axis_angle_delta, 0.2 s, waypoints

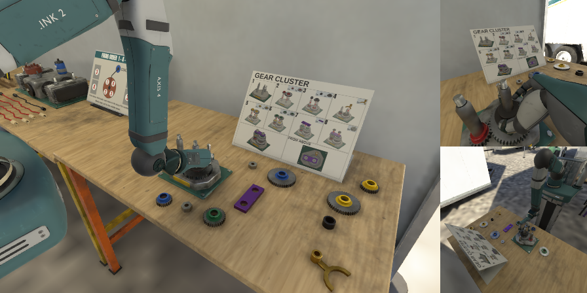R 528 70 78, 47 56 -68, 77 -64 0, 35, tips 15 12 124, 15 81 125, 6 43 74. Base. Camera 105 -408 529, 63 57 -53, 66 -75 -2

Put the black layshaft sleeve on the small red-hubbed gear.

position: 0.0 -0.2 2.6; rotation: -0.88 -0.38 0.29 0.3; gripper: 3.0; thumb: 0.1 0.5 0.0; index: 0.1 -0.5 0.0; middle: 0.0 0.0 -0.1
